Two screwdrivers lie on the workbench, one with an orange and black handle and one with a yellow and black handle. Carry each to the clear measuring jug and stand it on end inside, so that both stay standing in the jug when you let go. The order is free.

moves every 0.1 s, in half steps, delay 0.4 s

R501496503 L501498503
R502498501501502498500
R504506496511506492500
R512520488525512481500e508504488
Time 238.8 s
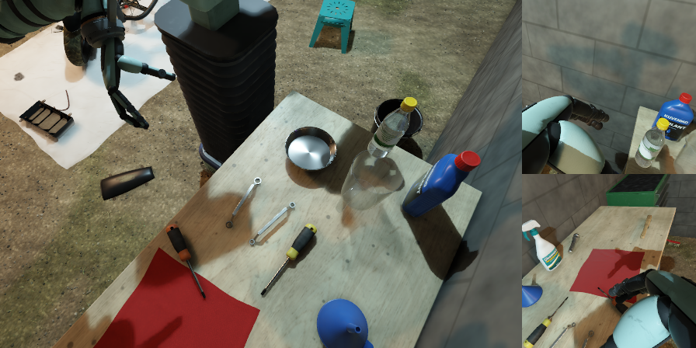C563 R453589334576563481453532418081t513490603i518589604m503590605e366582384 L559585416489564424402482500081t513510603i518411604m503411605e585570506

R519538480542522469500e513508482
R523554471560536461500e520510474 L499496502
R529568463573548456500e523510467
R529580459584562457500e528508462
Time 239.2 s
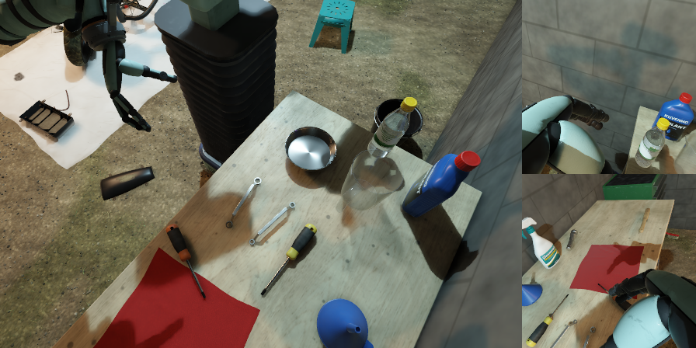C563 R454591333578560483452539421081t513490603i518589604m503590605e366582383 L559585416489564424402482500081t513510603i518411604m503411605e585570506

R523594458594576460500e533512461
R515604456600590465500e532508462
R503612454602600475500e536500460
R486612455599608485500e534498463
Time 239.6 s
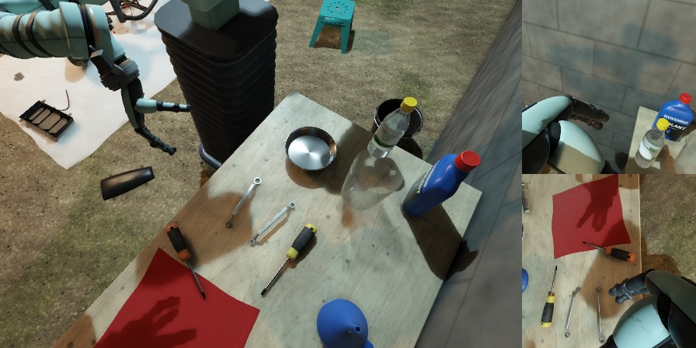C563 R461605326589542482454583468081t513490603i518589604m503590605e370584377 L559585416489564424402482500081t513510603i518411604m503411605e585569505

R470606456591612492500e531498469
R459594457582612496500e530494470
R450578457571608502500e526486475
R443562458558600504500e525488477
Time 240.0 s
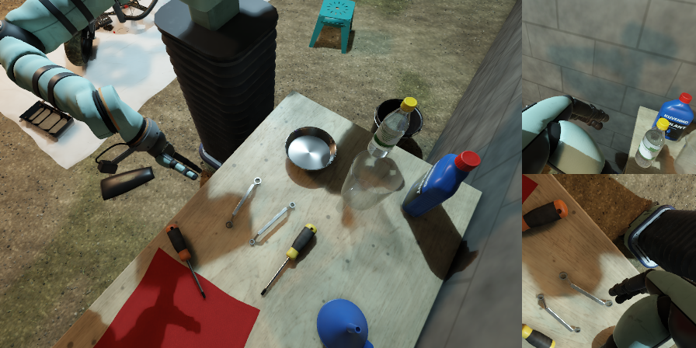C563 R463629314575547454487579560081t513490603i518589604m503590605e378586368 L559585416489564424402482500081t513510603i518411604m503411605e585570505

R444544463545586504500e521490481 L500498504
R453528470532570503500e516488486
R463518480521550502500e508496493
R479506489511526501500e504498497
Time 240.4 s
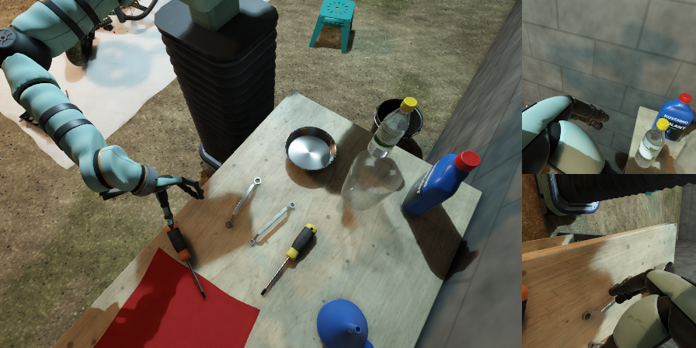C563 R452651303530579446553533578081t513490603i518589604m503590605e385585362 L559585416489564424402482500081t513510603i518411604m503411605e585569506

R492500498504510502500
R497494501499502502500
hold
R500496504
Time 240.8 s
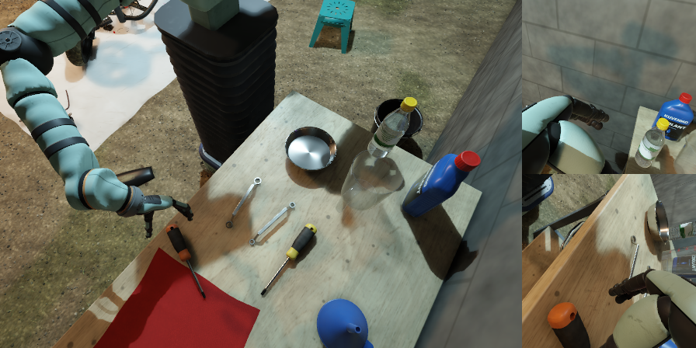C563 R442658297506590458584518551081t513490603i518589604m503590605e388583359 L559585416489564424402482500081t513510603i518411604m503411605e585569506

R500498504t500502501i500498501m500497500
R501504503t500505501i500495501m500495500
R501512503m500495500
R501516503t500506500i500495500m500495500
R502520501t500506500i500495500m500495500
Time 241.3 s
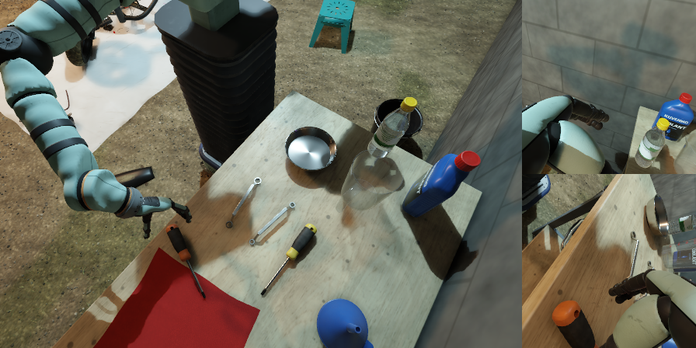C563 R441658297504591458585519549081t513490603i518589604m503590605e388583359 L559585416489564424402482500081t513510603i518411604m503411605e585570506

R500522500t500506500i500495500m500495500
R501522498t500506500i500495500m500495500
R502522496t500506500i500495500m500495500
R501520494t500506500i500495500m500495500
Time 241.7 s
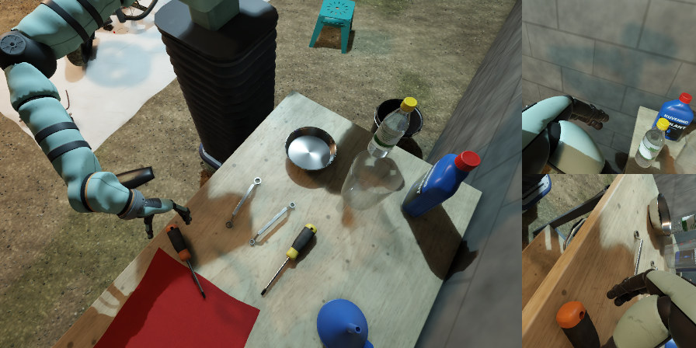C563 R441661297504591458585519549076t513495604i518583605m503584605e389585358 L559585416489564424402482500081t513510603i518411604m503411605e585570506

R500518496500502500500t500506500i500495500m500495500
R502514496t500506500i500495500m500495500
R501510498t500505500i500495500m500495500
R498504499t500505500i500495500m500495500
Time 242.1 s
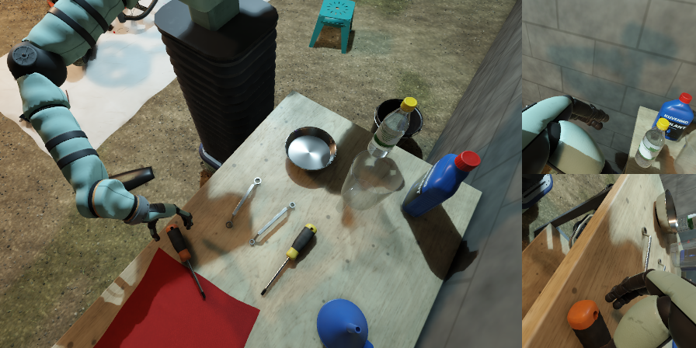C563 R442667296505591458585518549063t513502604i518577605m504578605e391590358 L559585416489564424402482500081t513510603i518411604m503411605e585570506

Rt500505500i500495500m500495500
Ri500495500m500495500
Rt500504500i500495500m500495500
Rt500503500i500495500m500495500
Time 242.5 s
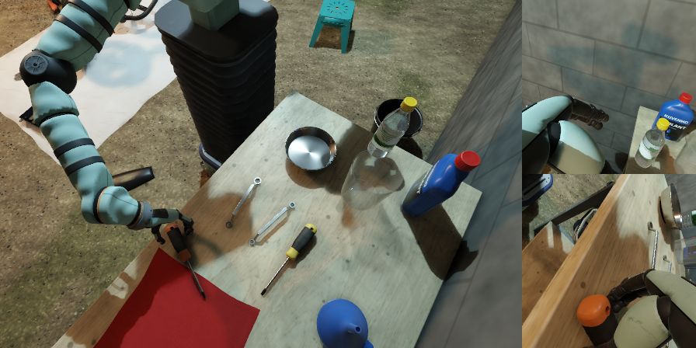C563 R442671294504591458586518549050t513509604i518571605m504572605e393594357 L559585416489564424402482500081t513510603i518411604m503411605e585570506

Rt500504500i501495500m500495500
Ri501495500m500495500
Rt500504500i501495500m500495500
Ri500495500m500495500
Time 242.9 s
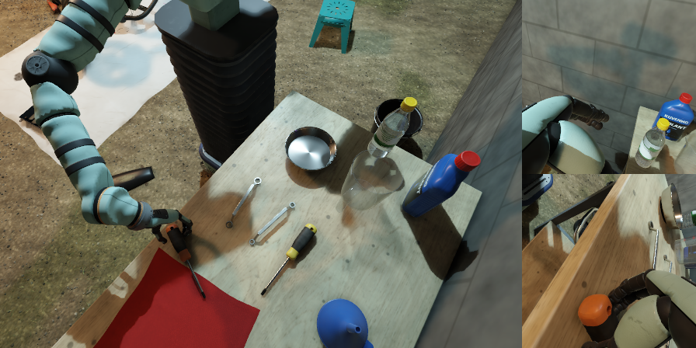C563 R442672294504591458586518549040t513514604i517567605m504566605e394595357 L559585416489564424402482500081t513510603i518411604m503411605e585570506

Rt500499500i500495500m499500500
Ri500498500m500501500
Rt500509498i500496499m500497499
Rt502520495i499491497m500493498
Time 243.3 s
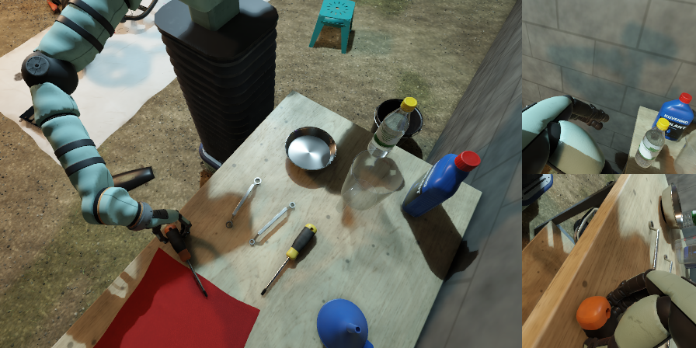C563 R442672294504591458586518549031t513517604i518561605m504561605e394595357 L559585416489564424402482500081t513510603i518411604m503411605e585570506

Rt502527492i499486496m500491497
Rt502524493i499486496m500491497
Ri500485496
Rm501490497
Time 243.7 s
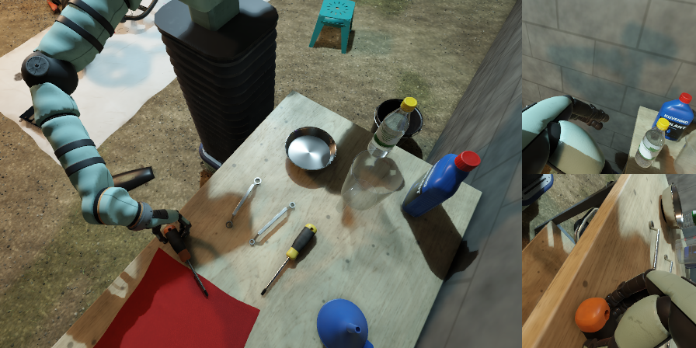C563 R442672294504591458585518549030t513516604i518558605m503561605e394595357 L559585416489564424402482500081t513510603i518411604m503411605e585570506

hold
hold
hold
hold
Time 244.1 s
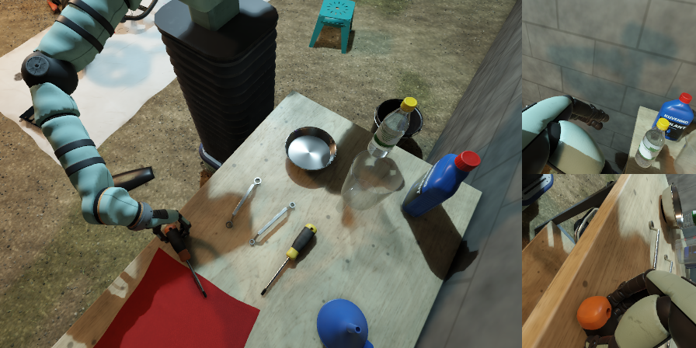C563 R442672294504591458585518549027t513520604i518558605m503560605e394595357 L559585416489564424402482500081t513510603i518411604m503411605e585570506

R500494504
R499492506
hold
hold
R504472504
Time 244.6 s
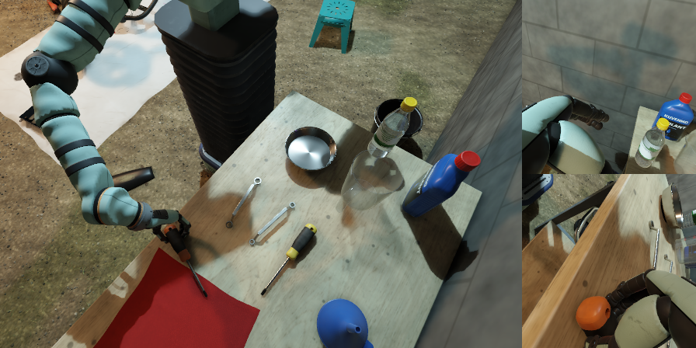C563 R442672294504591458586518548027t513519604i519558605m504559605e394595357 L559585416489564424402482500081t513510603i518411604m503411605e585570506

R513446506
R528426512507504499500
R543410517514508498500
R553408520520510496500
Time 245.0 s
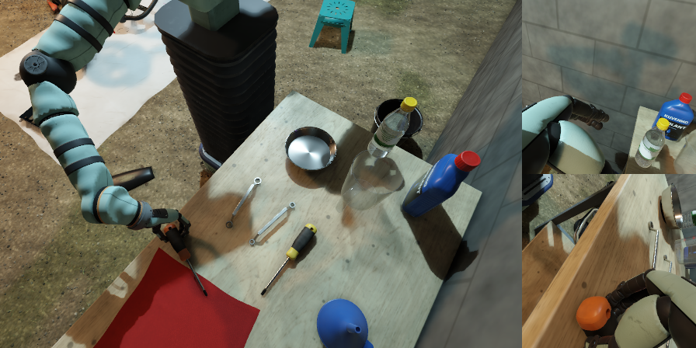C563 R442671294504591458586518548027t513519604i519558605m504559605e393594357 L559585416489564424402482500081t513510603i518411604m503411605e585570506

R560412519524512496500
R564416519527514495500t503524493
R568418520527516495500
R570422521527514495500
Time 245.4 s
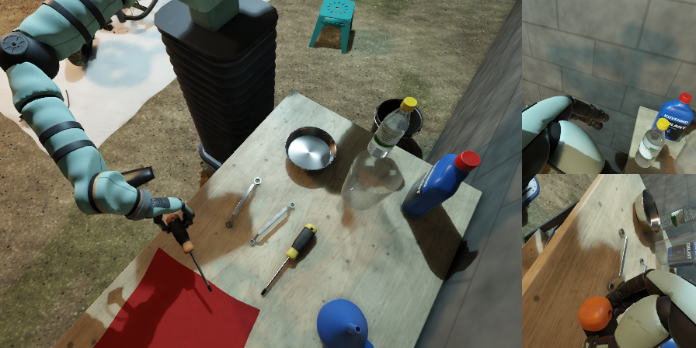C563 R449654297503593465588515546027t513519604i519558605m504559606e392583356 L559585416489564424402482500081t513510603i518411604m503411605e585570506

R571424524526514497500
R574428526526514497500
R576430527525514495500
R579432526525514495500
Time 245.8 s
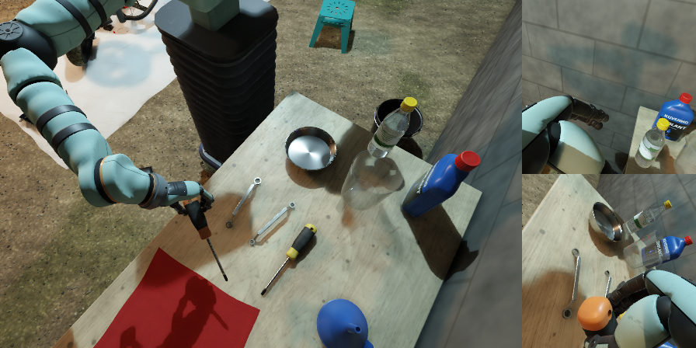C563 R464637301502599484593504538027t513519604i519558605m504559606e397576353 L559585416489564424402482500081t513510603i518411604m503411605e585570506

R579436526526514497500
R579438526524514496500
R581440527525516495500
R582444528525516495500
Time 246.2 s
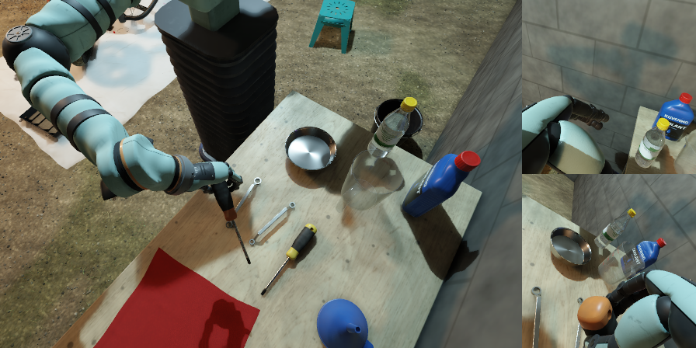C563 R481621307504600504596495527027t513519604i519558605m504559606e405576348 L559585416489564424402482500081t513510603i518411604m503411605e585569506

R584446528525514495500
R584448528526514497500
R586452529524514496500
R588456530525514495500
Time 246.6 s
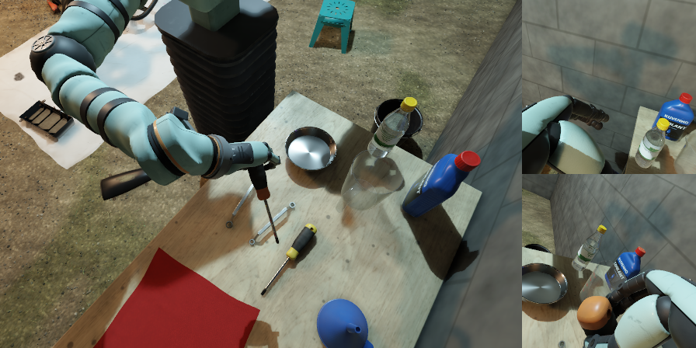C563 R499608313507597523598489514027t514519604i519558605m504559605e417577344 L559585416489564424402482500081t513510603i518411604m503411605e585569506

R589458533525516495500
R589462533524516496500
R591468532524516496500
R593474533525516495500
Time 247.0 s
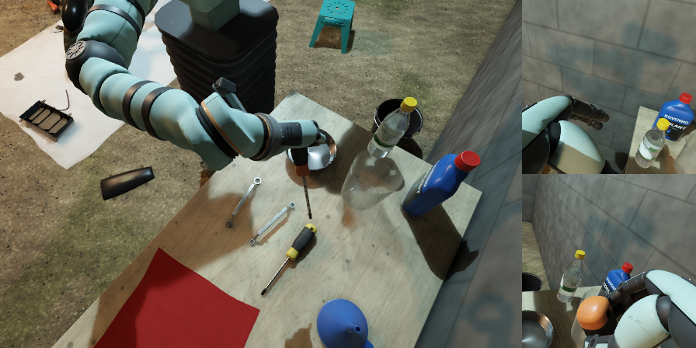C563 R519598319513590541599486501027t514519604i519558605m504559605e431578341 L559585416489564424402482500081t513510603i518411604m503411605e585569506

R593478533525516495500
R588482530524516496500
R581488529524516496500
R561494521520512496500
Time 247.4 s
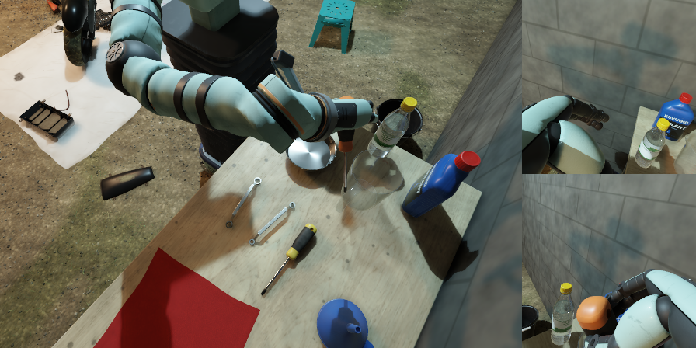C563 R540590326520580557598485486027t514519604i519558605m504559605e447578342 L559585416489564424402482500081t513510603i518411604m503411605e585569505

R538498514513510495500
R516500508
R501498503501502498500
hold
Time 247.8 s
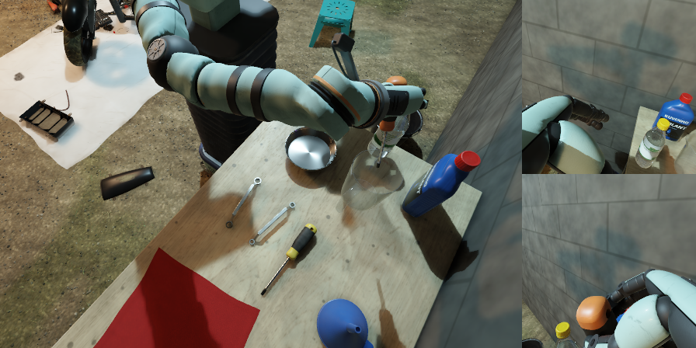C563 R559587333528567569596487473027t514519604i519558605m504559605e463579345 L560585416489564424402482500081t513510603i518411604m503411605e585569505

hold
hold
hold
hold
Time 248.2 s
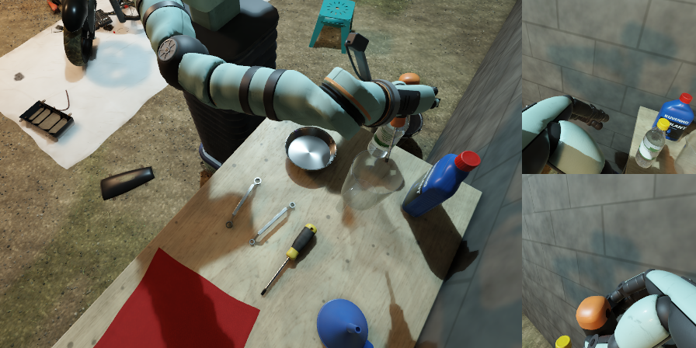C563 R563587334531564571594487470027t514519604i519558605m504559605e467580347 L559585416489564424402482500081t513510603i518411604m503411605e585569506

R496498503
hold
hold
hold
R497512505502500501500
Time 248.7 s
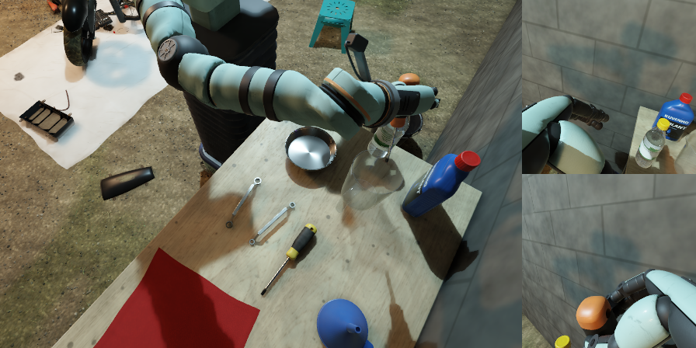C563 R563587334531564570594487470027t514519604i519558605m504559605e467580347 L560585416489564424402482500081t513510603i518411604m503411605e585569506

R496528507504502502500
R496542507504502502500
R496556504505502503500e503538508
R498560504505502503500
R499560502505502503500
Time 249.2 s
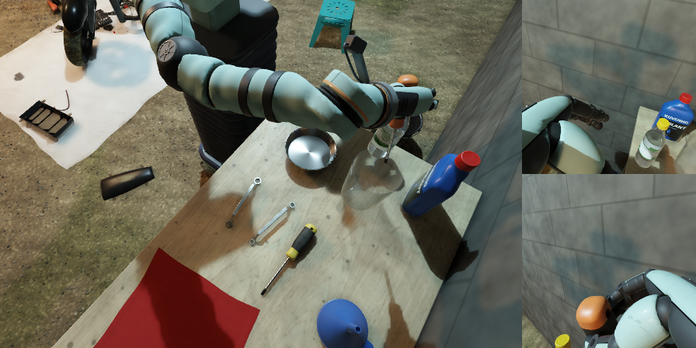C563 R563589334531563571594488470027t514519604i519558605m504559605e466581347 L559585416489564424402482500081t513510603i518411604m503411605e585569506

R500560500506504501500
R501562498505504503500
R501560498505502503500
R502560496505502503500
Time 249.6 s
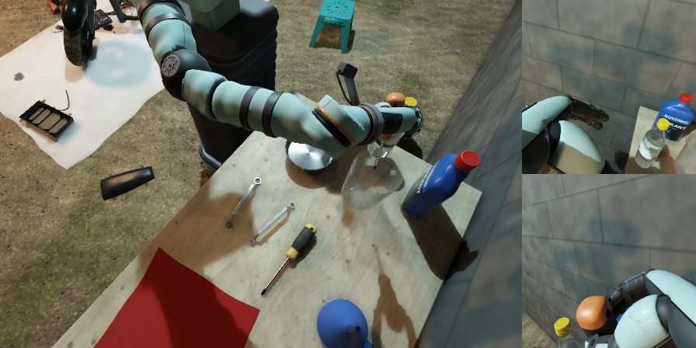C563 R562601335531561573594491468027t514519604i519558605m504559605e465588348 L559585416489564424402482500081t513510603i518411604m503411605e585569506

R502560496504502502500
R501556498502502501500
R499546502
R498536504
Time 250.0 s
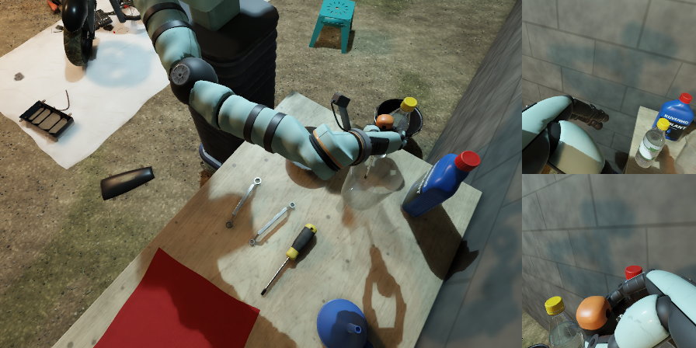C563 R563615334532558575594494465027t514519604i519558605m504559605e467594351 L559585416489564424402482500081t513510603i518411604m503411605e585569506

R498524504
R496512503
hold
R496498503
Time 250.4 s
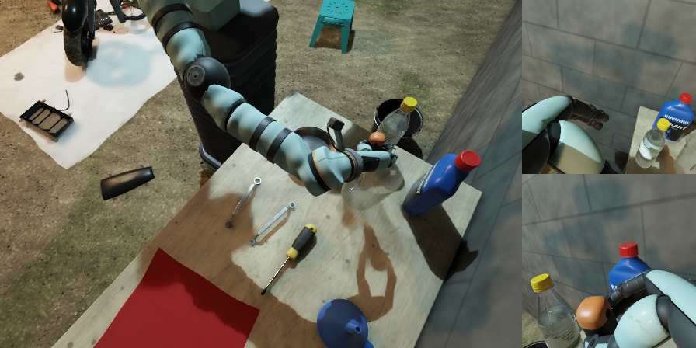C563 R564628333532556576593496464027t514519604i519558605m504559605e473597354 L560585416489564424402482500081t513510603i518411604m503411605e585569506

hold
hold
Rt501518495i499489497m500493498
Rt500506499i499496499m500498499
